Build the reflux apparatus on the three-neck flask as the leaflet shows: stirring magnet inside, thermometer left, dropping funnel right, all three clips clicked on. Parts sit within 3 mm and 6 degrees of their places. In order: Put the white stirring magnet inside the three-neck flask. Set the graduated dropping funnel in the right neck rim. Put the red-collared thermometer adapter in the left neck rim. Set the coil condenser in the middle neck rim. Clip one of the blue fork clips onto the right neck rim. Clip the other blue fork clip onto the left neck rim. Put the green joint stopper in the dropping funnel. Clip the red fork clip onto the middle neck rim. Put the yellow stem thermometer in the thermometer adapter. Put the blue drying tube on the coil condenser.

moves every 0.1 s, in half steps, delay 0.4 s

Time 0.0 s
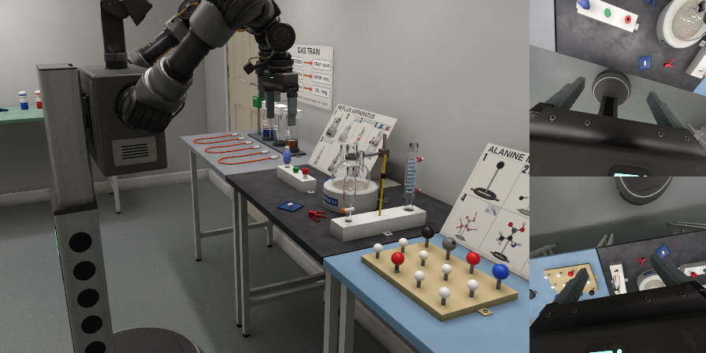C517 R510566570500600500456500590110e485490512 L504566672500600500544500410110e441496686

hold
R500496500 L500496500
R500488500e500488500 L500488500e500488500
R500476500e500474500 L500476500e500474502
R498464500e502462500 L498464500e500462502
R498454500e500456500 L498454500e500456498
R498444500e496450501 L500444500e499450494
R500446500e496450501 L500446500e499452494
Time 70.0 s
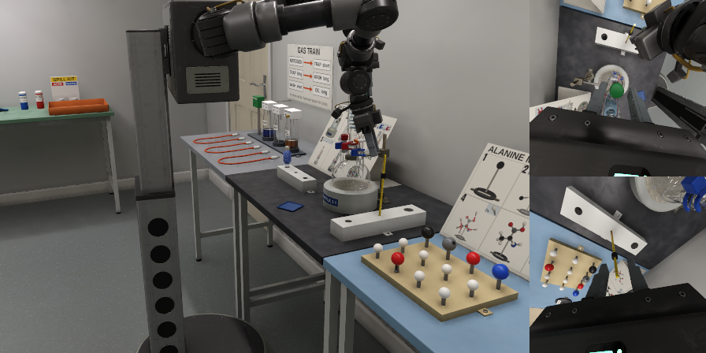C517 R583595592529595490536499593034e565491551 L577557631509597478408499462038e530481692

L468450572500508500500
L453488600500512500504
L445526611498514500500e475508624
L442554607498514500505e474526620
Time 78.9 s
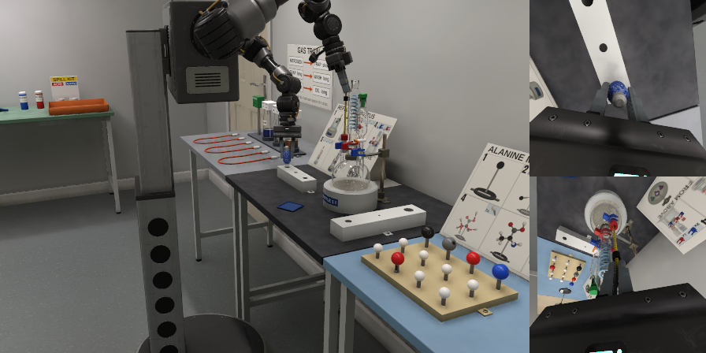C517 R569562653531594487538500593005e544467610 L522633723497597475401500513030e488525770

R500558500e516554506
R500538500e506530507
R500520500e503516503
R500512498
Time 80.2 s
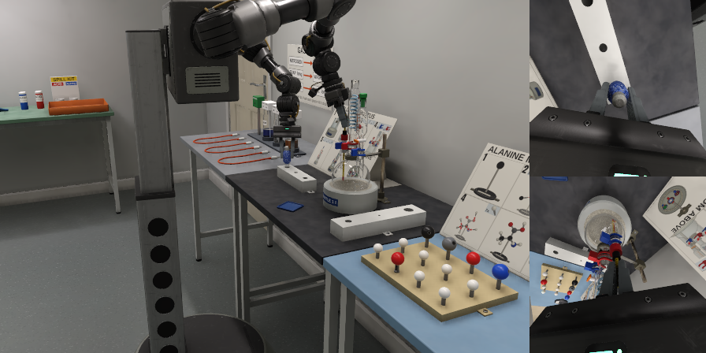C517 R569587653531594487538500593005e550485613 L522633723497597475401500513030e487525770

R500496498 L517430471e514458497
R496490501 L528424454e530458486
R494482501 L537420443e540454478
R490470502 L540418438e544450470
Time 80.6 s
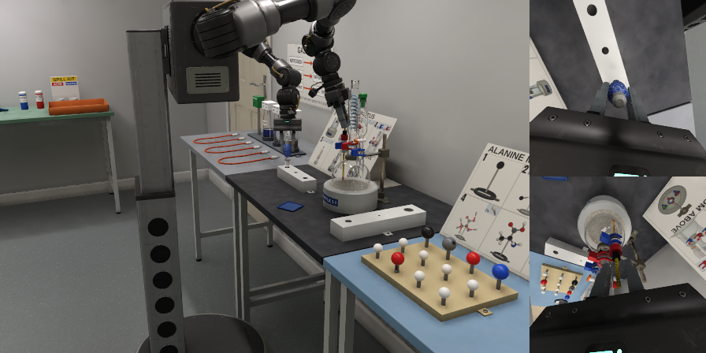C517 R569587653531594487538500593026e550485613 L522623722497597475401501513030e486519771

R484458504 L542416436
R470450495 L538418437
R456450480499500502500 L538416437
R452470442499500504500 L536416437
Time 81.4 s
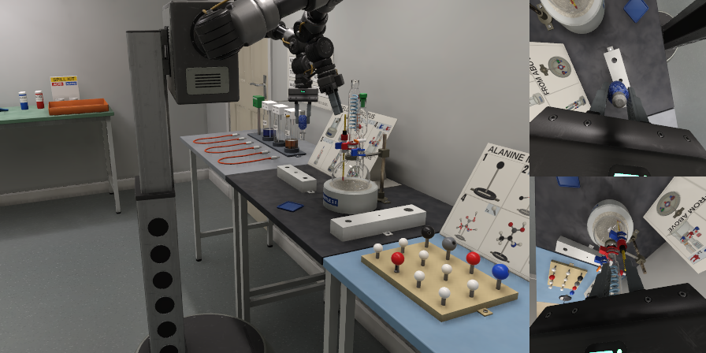C517 R560574649530594487537501593026e548475609 L537589699497597475401501513030e503499760

R522526383501500498500 L537416441e527446450
R521514387501500496500 L535414444e524446447
R517504397500500494500 L533414442e521444443
R509498413 L534412440e518444440
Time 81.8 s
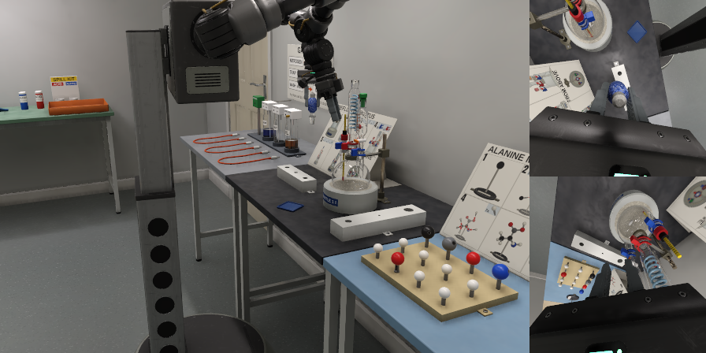C517 R559579624528595487538502592026e557474590 L545571686497597475401500513030e510487750

R503496437 L534414440e517446436
R500496469 L536416437e516448430
R500496490 L538420437e514450424
R500498500 L539426435e514454416
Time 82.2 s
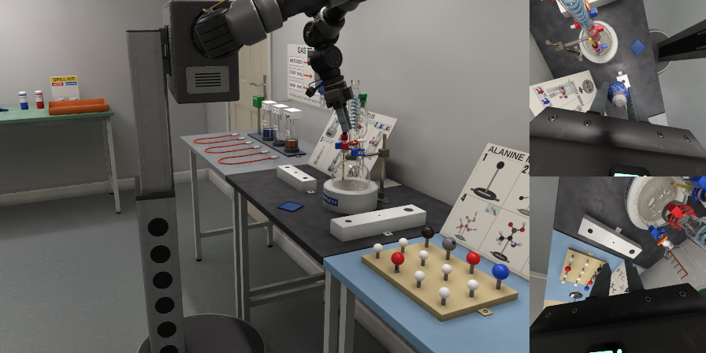C517 R562580603531594488538500593026e561475571 L553553674497597475401500513030e514475738

L542432430
L544448421
R500500500 L545464417
L538484431
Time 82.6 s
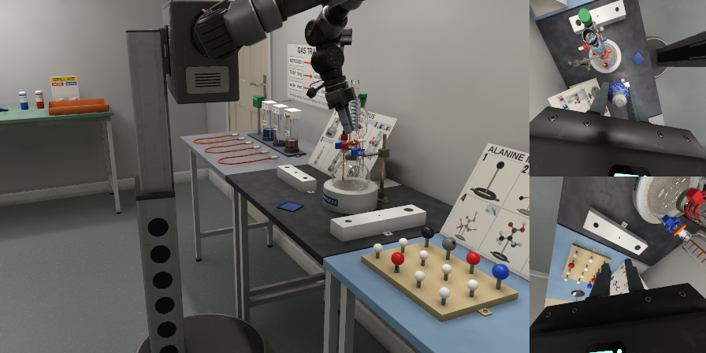C517 R562580599531594487538500593026e561474567 L561536660497597475401500513030e517465721

L531496449
L516500473
L505500495
hold
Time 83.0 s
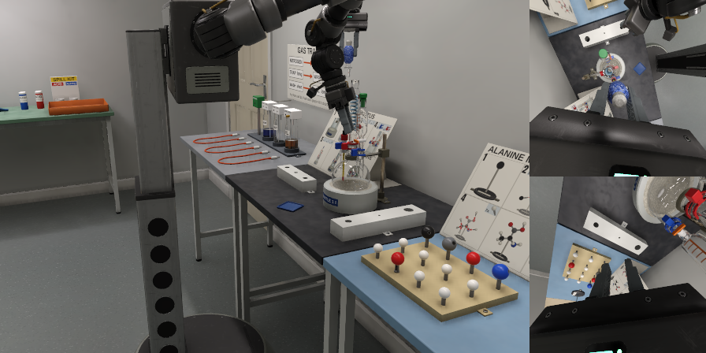C517 R563580599531594487538500593026e561474568 L569528644496597475401500514030e521461701

hold
hold
hold
R501500498
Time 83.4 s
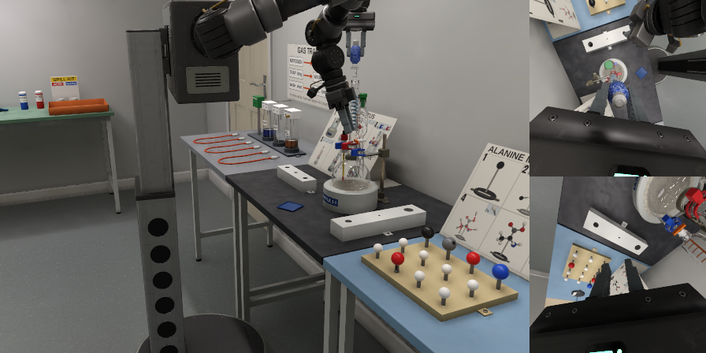C517 R563580599531594487538500593026e561474568 L572528641497597475401500513030e522461696

hold
hold
hold
hold
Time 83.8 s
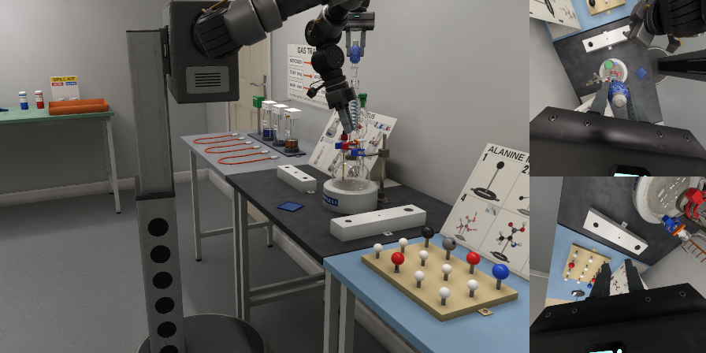C517 R563580599531594487538500593026e561474567 L572528641497597475401500513030e522461696

R500500498
L502502501
L505508505
L505518505498500500500
L502526501
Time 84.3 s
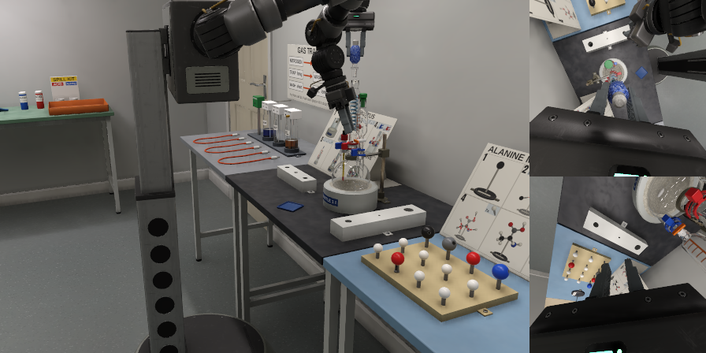C517 R563580599531594487538500593026e561474567 L572528641497597475401500513030e522461696

L500528500
L500528500
L500524500
L498520499
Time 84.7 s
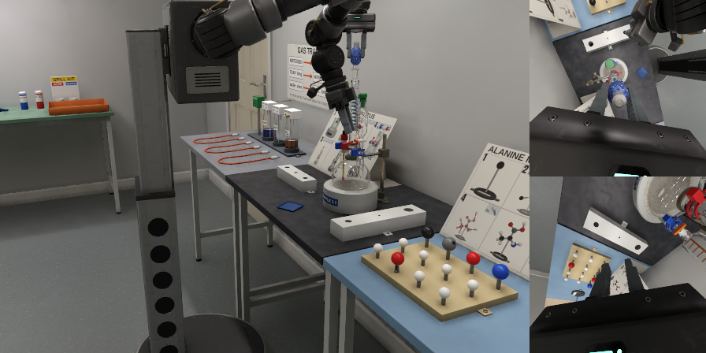C517 R563580599531594487538500593026e561474567 L572531642497597474401500513030e523464697

L498512500
hold
L500504502
hold
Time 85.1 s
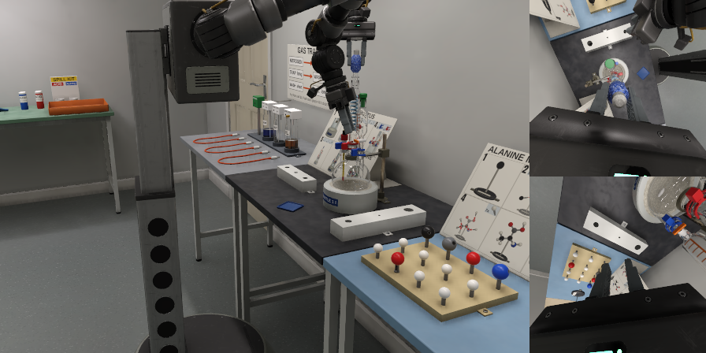C517 R563580599531594487538500593026e561474567 L573536641497596474401500514030e524467699

hold
R487494481500504506500 L500502500500498502515
R471490460497510513500 L500500500
R463486450498514515500
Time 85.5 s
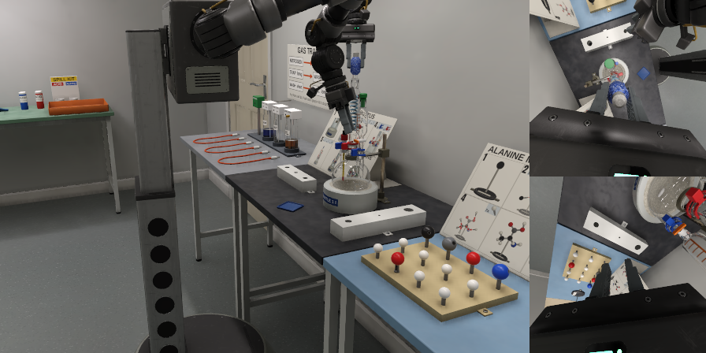C517 R563580599531594487538500593026e561474567 L572537642497596474401500514030e525467699

R464488453498514515500 L498498499
R476492471499508511500
R491496490
L501494504
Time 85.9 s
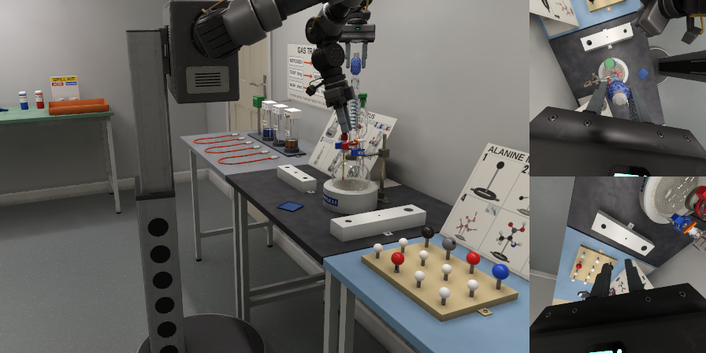C517 R558578592524596484543504590026e560472561 L573537642496596474401499513045e525467699

L503486505
L501472504
L500460502
L499448504
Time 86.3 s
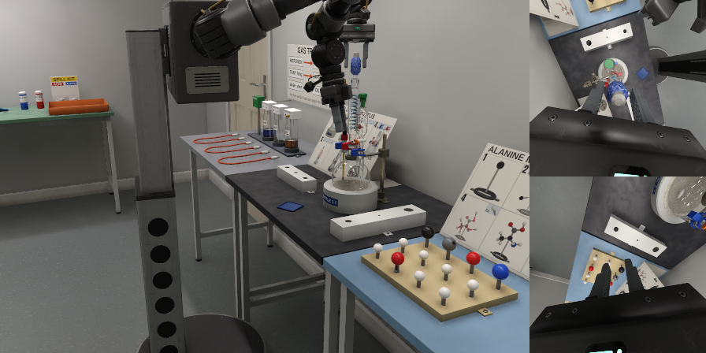C517 R555577588519597483546507589026e560471556 L572537642496596474401499513045e524467699

L500448510e475460492
L509462535496500499500
L520486563491498498500
L531514591485496498500
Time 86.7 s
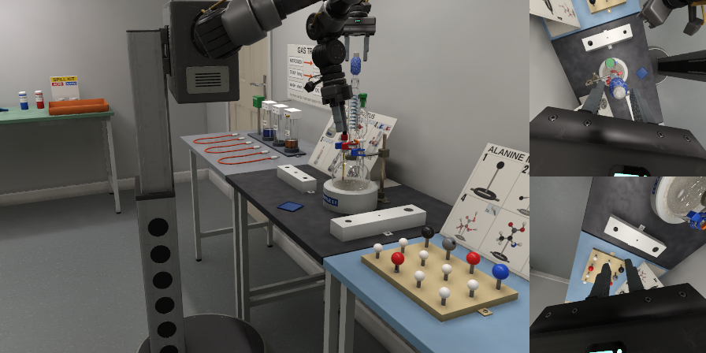C517 R555577588519597483546507589026e560472557 L573529643496596474401499513045e522462697

L537534608481496499500
L538540610481496499500
L533534601483496498500
L526524580487496499500
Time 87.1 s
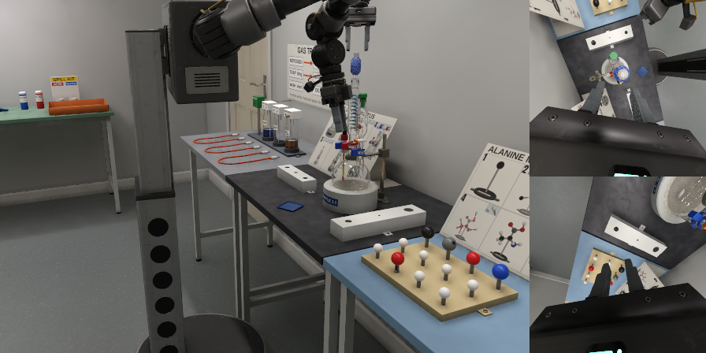C517 R555577588519597483546506589026e560472557 L575524651498595470401501512045e520459701

L518514557494496500500
L509508529498498499500
hold
L500500500
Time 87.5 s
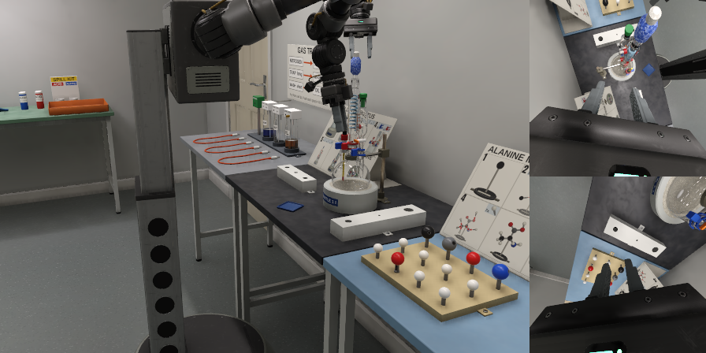C517 R555577589519597483546507589026e560472557 L583532675500590457400503508045e520468721

L500498500500500500500
hold
hold
hold
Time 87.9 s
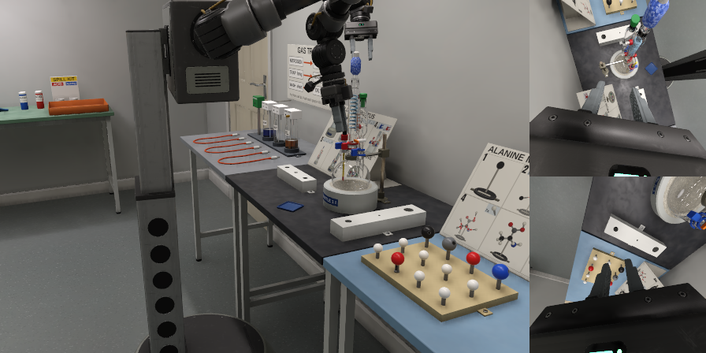C517 R555577588519597483546507589026e559472557 L585534679500590456400504507045e520470723

hold
hold
hold
R498500500
